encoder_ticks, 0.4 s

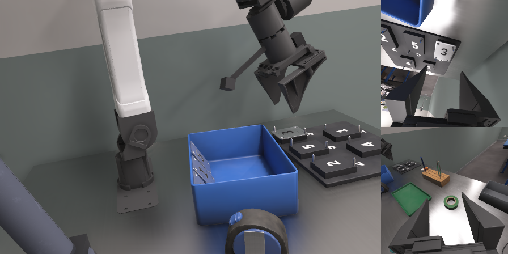R joints -59 14 129 71 20 48, 309 -385 133, 71 64 -28, 69 -72 9, 75. L joints -9 0 113 41 86 -6, 390 346 88, 43 0 -90, -4 100 -2, 75. Camera 99 -251 293, 14 93 -34, 97 -19 -12
1372,2212,3511,2858,2277,2599,75,1945,2047,3337,2519,3030,1984,75

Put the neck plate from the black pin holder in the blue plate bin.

1372,2212,3511,2858,2277,2599,75,1947,2054,3338,2521,3033,1981,75
